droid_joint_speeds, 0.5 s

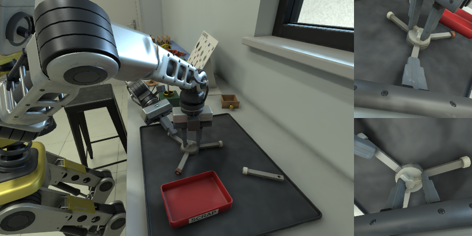R joints -39 136 21 99 124 -62 143, 441 -330 38, 0 0 -100, 88 -47 0, 31. L joints 95 0 -110 87 -112 14 31, 425 -241 33, 18 -84 -52, -98 -21 0, 0. Torso joints 313. Base. Camera 179 -692 414, 43 73 -53, 85 -53 -4

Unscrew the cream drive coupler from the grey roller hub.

[-0.07, -0.11, 0.16, 0.02, -0.14, -0.09, -0.92, 0.80, 0.00, 0.00, 0.00, 0.00, 0.00, 0.00, 0.00, 1.00, 0.000, 0.000, 0.000, 0.000]
